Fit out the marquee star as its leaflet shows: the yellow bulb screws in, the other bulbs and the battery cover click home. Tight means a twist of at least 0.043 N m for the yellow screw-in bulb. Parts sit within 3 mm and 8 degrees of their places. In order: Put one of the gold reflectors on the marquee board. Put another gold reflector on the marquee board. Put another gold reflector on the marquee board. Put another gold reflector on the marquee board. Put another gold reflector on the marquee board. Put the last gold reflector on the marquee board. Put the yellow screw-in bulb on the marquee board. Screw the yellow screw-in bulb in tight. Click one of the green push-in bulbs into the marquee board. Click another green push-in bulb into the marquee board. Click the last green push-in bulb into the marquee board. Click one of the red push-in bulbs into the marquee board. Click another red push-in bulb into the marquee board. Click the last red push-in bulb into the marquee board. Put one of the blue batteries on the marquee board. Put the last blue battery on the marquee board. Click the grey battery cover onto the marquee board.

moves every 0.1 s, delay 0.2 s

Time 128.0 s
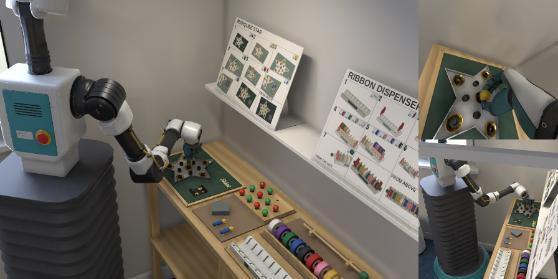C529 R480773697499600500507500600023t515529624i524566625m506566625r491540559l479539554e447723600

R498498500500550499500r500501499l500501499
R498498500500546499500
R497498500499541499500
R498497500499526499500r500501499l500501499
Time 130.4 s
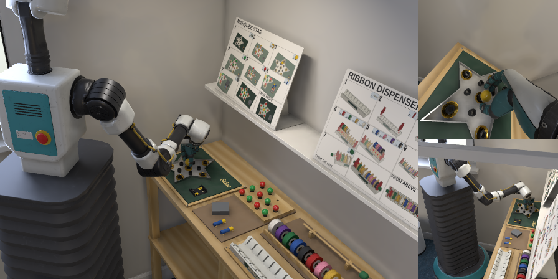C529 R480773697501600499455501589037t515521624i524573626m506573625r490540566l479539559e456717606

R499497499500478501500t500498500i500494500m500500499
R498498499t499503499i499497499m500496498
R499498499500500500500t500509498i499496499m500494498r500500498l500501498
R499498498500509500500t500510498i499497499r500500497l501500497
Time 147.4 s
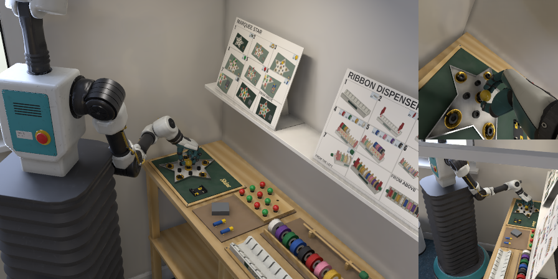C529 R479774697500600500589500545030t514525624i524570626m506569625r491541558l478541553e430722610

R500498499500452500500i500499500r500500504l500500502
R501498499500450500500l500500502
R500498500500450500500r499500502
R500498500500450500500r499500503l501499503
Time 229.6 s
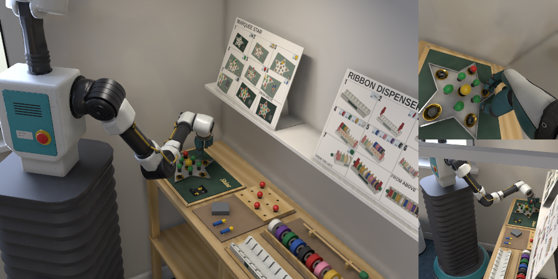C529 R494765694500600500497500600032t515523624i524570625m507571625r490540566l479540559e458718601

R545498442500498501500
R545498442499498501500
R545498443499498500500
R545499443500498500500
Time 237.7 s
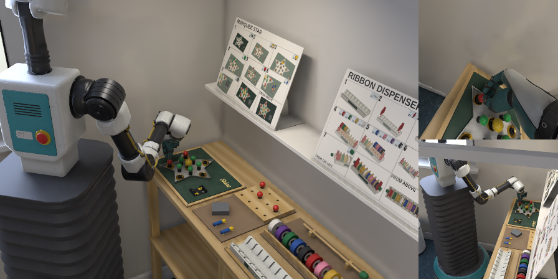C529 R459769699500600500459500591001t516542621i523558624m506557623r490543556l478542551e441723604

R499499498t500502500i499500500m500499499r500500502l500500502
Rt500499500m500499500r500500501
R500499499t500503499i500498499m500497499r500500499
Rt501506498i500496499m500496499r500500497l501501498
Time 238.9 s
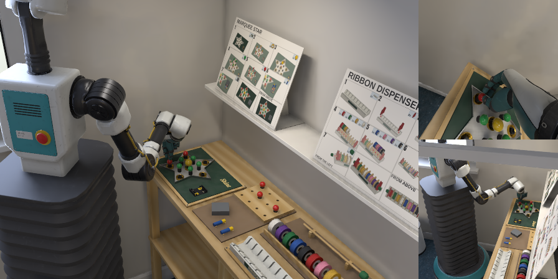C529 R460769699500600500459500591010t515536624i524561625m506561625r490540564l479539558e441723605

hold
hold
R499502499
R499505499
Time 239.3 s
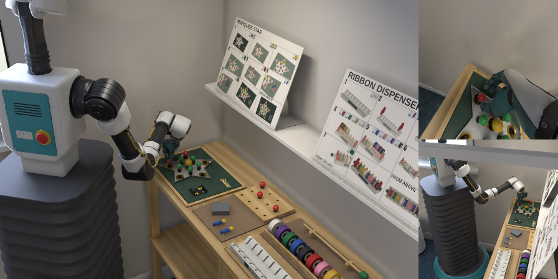C529 R460770699500600500459500591032t515523624i524570625m506570625r490540566l479539559e441723605

R498507499
R498507499
R499506499
R499505499
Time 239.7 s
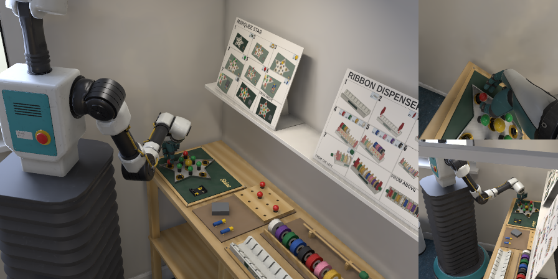C529 R459772699500600500459500591032t515523624i524570625m506570625r490540566l479539559e441723605

hold
hold
Rt500502500i500499500m500499500
Rt500513500i500488500m500489500
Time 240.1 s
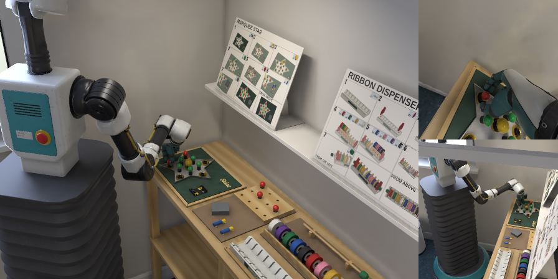C529 R459774699500600500459500591032t515523624i524570625m506570625r490540566l479539559e441723605

hold
Rt500511500i500489500m500489500
Rt501504498i499500499m500499499
Rt501509497i499499499m500498498r500500497l500500498
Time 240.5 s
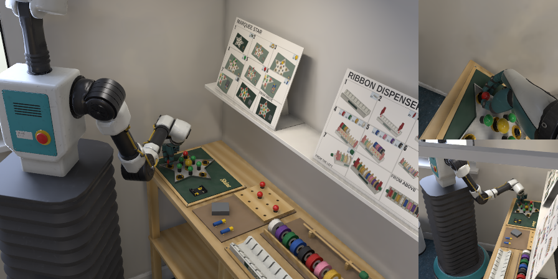C529 R459774699500600501459499591017t515531625i524561626m506563626r490540566l479539559e441723605

Rt501509496i499499498
Rt501510498i499495499m500494498r500500497l501500497
Rt500509498i499494499r500500497
Rl501501498
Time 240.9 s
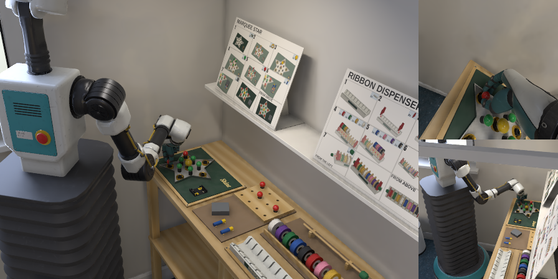C529 R459774699500600500459500591016t515532624i524563625m506564625r490540563l479539558e441723605

Rt500510497r500500497l500500498
hold
Rt501514496i499494498m499492497r500501497l500500498
Rt502522492i498490496m499488495l500501498
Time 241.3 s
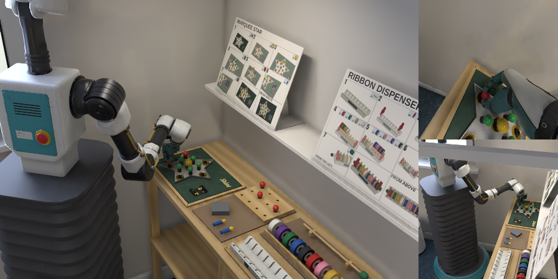C529 R459774699500600500459500591016t515532625i524561626m507563626r490540560l479540555e441723605

R499500500t503527489i498487495m499486494
R499503500t503527489r500501498l500501498
R499506500
R499509499499500500500
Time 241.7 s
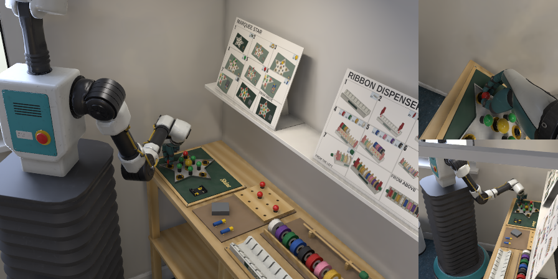C529 R459774699500600501459499591014t515533624i524561625m506562625r490541558l479541553e441723605

R499511499r499501499l500501499
R499511499
hold
R499506499
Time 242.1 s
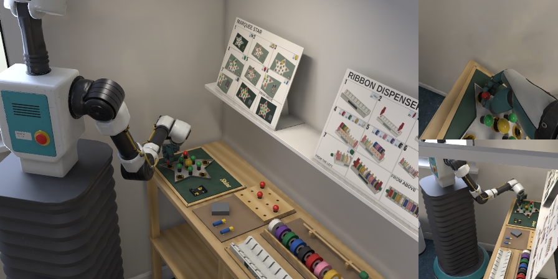C529 R459775699500600501459499591014t515532624i524560625m506561625r490542556l478542551e441722605

R499502499
R499499499
R499496499
R499496499
R499496500
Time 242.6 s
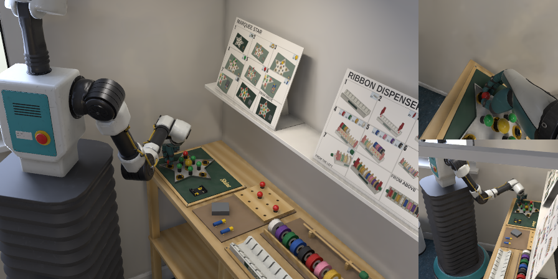C529 R459775699500600500459500591013t515533624i524560625m506561625r490542556l478542551e441723605

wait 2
Rt502519493i498491497m500491496
R499496500t500506498i499497499m500497499
Rt500499500i500501500m500501500
Rt500497500i500503500m500503500
R499497499t500495500i500506500m500506500
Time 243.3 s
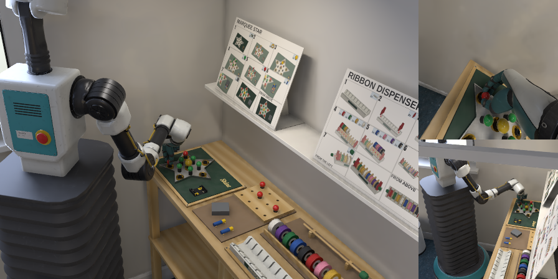C529 R459774699500600500459500591015t515532624i524561625m506562625r490542556l478542551e441723605

Rt500491500i500509500m500508500r500498503l500500503
Rt500493500i500507500r500498506l501498505
Rt500496500m500503500r500499505l501497506
Rr500500503l500499503
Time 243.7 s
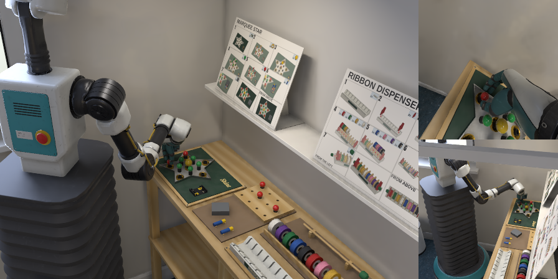C529 R459774699500600500459500591029t515525624i524568625m506569625r490541557l478542552e441723605

Rr500500502l500500502
R499498499r500500502l500500502
R499496499
R499492499r500500502
R499488500r500500502l501500501
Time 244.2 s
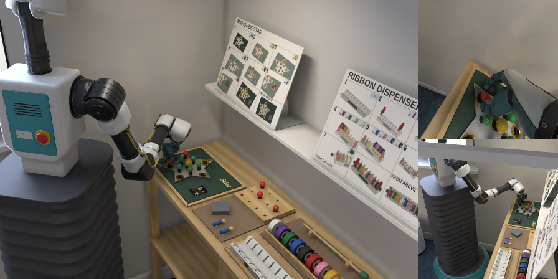C529 R459774699500600500459500591033t515523624i524570625m506570625r490541563l478540558e441723605

R501483499
R507479495r500500502
R517479489500502500500
R533486479500506500500
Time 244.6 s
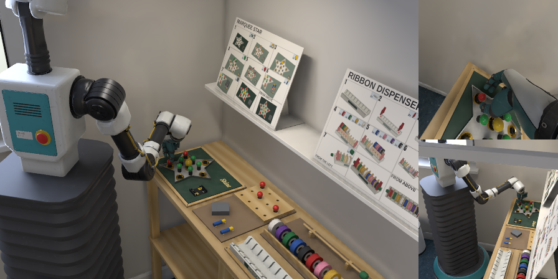C529 R460769699500600500459500591033t515523624i524570625m506570625r490541565l479540559e441723605

R548493471500509500500
R556498465500511500500
R559498464500511500500
R559498464500512500500
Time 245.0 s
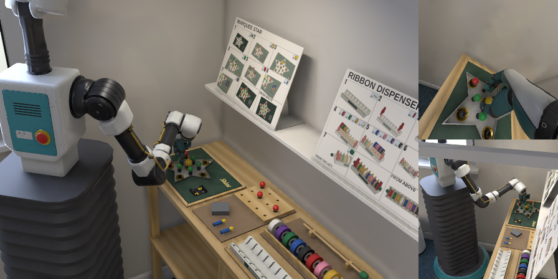C529 R475765690500600500467500594033t515523624i524570625m506570625r490540566l479540559e452722597

R558498465500512500500
R558498464500512499500
R558498464500511499500
R559498464500511500500
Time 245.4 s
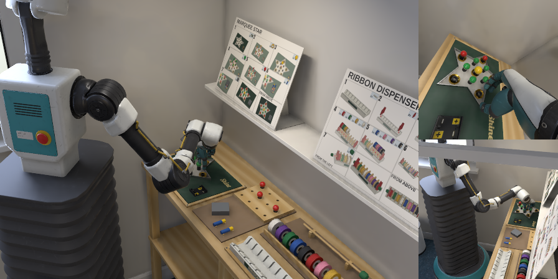C529 R499765676500600500483500598033t515523624i524570625m506570625r490540566l479540559e470716581

R559499465500512500500
R560499464500512500500
R558499465500511500500
R556498466500511499500
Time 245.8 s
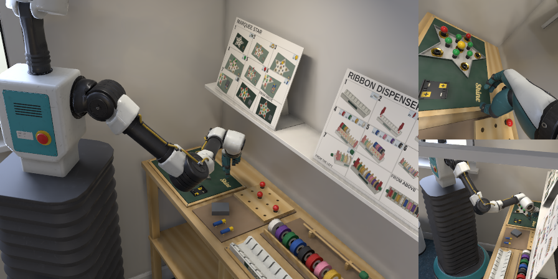C529 R523765662500600500499500600033t515523624i524570625m506570625r490540566l479540559e485704570

R551499469500511499500
R543502473500509499500
R532506480500507500500
R518510489500505500500
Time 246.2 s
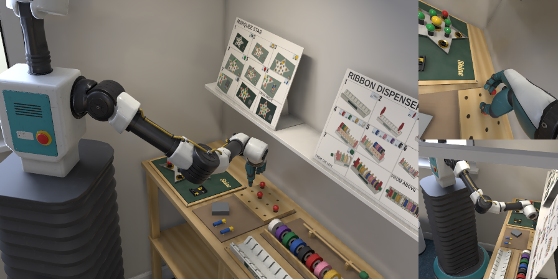C529 R545765649500600500514500599033t515523624i524570625m506570625r490540566l479540559e493694566

R506512496
R499509499499502499500
R498505500
hold
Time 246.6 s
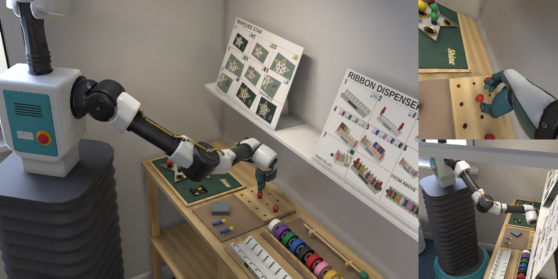C529 R552769645499600500519500598033t515523624i524570625m506570625r490540566l479540559e493694569

hold
hold
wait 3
R497497501
hold
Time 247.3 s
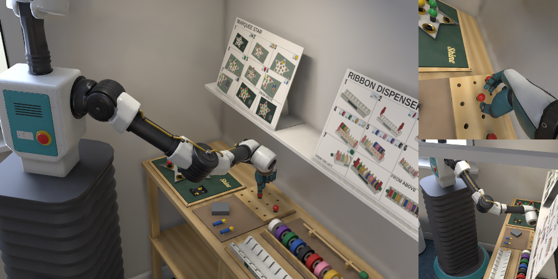C529 R552771645500600500520500598033t515523624i524570625m506570625r490540566l479540559e492695570

hold
hold
R499502499
R499505499501499500500
R499508499
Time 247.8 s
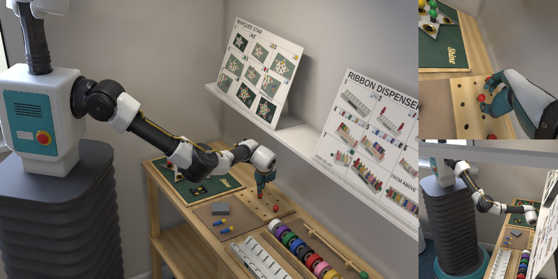C529 R551770645500600500520500598033t515523624i524570625m506570625r490540566l479540559e492695569

R499508500
R498508500
R498506500
R498503500
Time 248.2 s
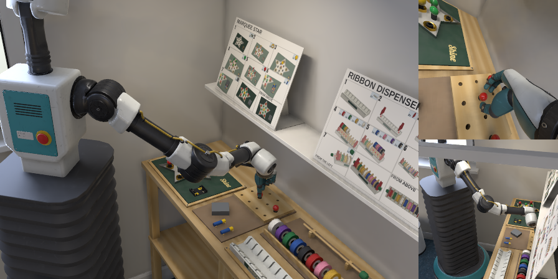C529 R552774645500600501520499598033t515523624i524570625m506570625r490540566l479540559e491697572

hold
hold
Rt500506500i500495500m500494500
Rt500512500i500488500m500488500
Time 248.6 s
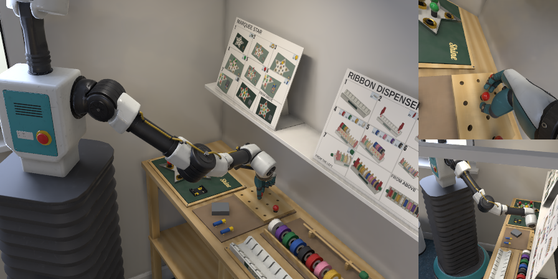C529 R552776645500600501520499598033t515523624i524570625m506570625r490540566l479540559e490698574

Rt500512500m500488500
Rt500501500i500499500m500499500
Rt501505498i499501499m500499498r500500499l500500499
Rt501509496i499499498m500497497r500500497l500500497
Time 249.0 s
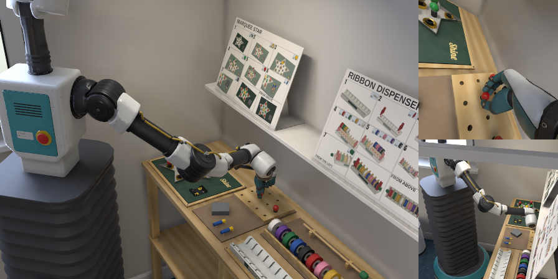C529 R552776645500600501520499598017t515530625i524561626m506562626r490540566l479540559e490698574

Rt501509497i499497499
Rt500508498i499495499m500494498r500500497
Rr500500497l501501498
Rl501501498
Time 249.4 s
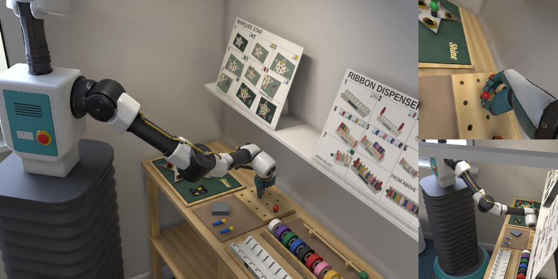C529 R552776645500600500520500598016t516532623i523563625m506563625r490540563l478540557e490698574

Rr500500497l501501498
hold
R499496500i500497499m500496499r500501497l500500498
R499494500t500507498i500498499m500497499l500500498
R499491499t499505499r500501498
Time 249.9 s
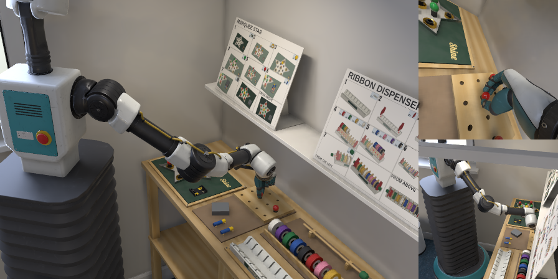C529 R552776645500600501520499598016t515531624i523562625m506562625r490540560l479541554e490698574

R498489499i500498500l500501499
R498485500r500501499
R498483500t500506499
R495479504
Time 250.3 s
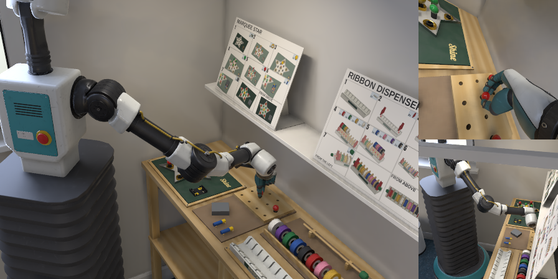C529 R552774645500600501520499598017t515531624i524562625m506562625r490541558l479541552e491697572

R490478510t501507498i499497499m500495498
R479481522t501508498
R466488536
R456495548r500501499
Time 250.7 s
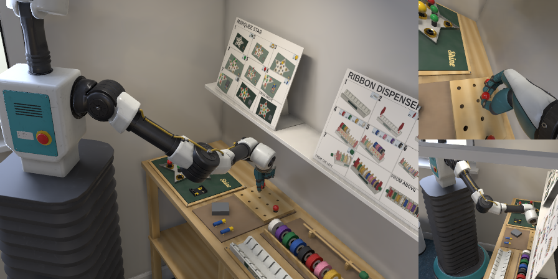C529 R550767646500600500520500598016t515531624i524562625m506562625r490542557l478542552e493693568

R454498553
R452498555
R452498555
R453498554
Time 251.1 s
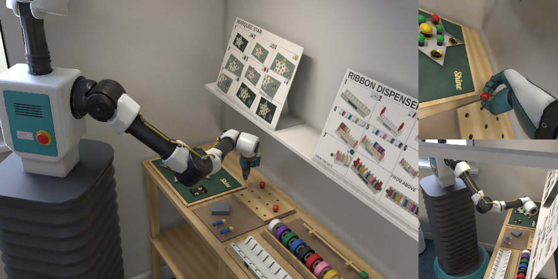C529 R536764663500600500520500598016t515531624i523562625m506562625r490543557l478542552e486703574

R453499554
R454498552
R454498551
R459499545
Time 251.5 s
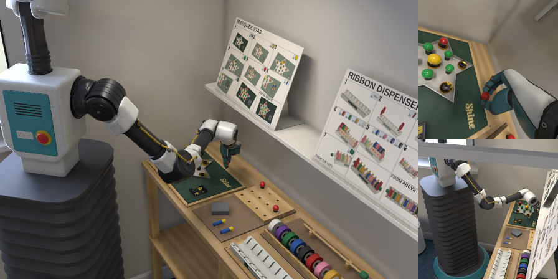C529 R517764684500600500519500598016t515531624i523562625m506562625r490543557l478542552e472713592

R465501538
R475504526
R485508514
R494509505
